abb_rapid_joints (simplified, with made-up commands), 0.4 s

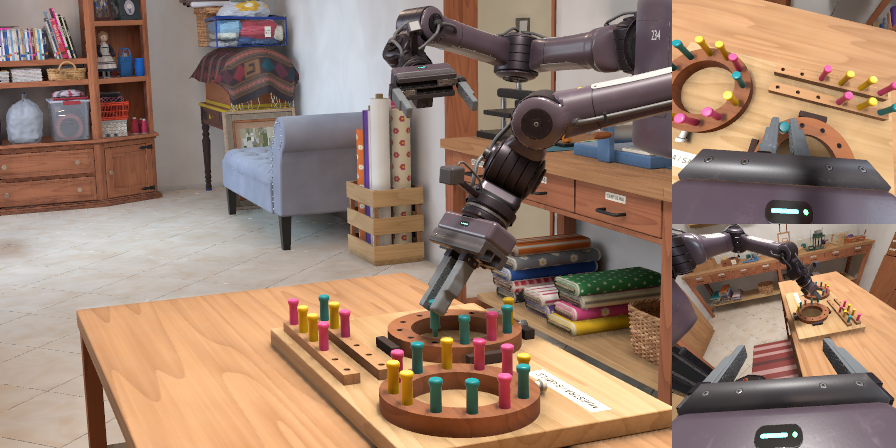R joints 79 54 -67 95 -63 50 -129, 459 -78 1149, -20 89 -40, 98 19 -5, 110. L joints 86 77 -100 99 -49 -31 -50, 547 462 940, 56 28 -78, 45 -89 0, 14. Torso joints 737. Camera 732 1787 1303, -4 -98 -19, -100 5 -3
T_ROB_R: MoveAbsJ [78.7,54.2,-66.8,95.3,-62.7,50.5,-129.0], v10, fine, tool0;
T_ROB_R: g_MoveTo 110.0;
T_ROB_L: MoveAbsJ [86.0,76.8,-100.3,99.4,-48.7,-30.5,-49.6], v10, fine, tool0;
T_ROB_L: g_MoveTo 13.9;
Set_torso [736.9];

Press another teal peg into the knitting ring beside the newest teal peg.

T_ROB_L: MoveAbsJ [85.3,76.4,-100.6,98.9,-47.6,-30.6,-49.9], v10, fine, tool0;
T_ROB_L: g_MoveTo 0.0;
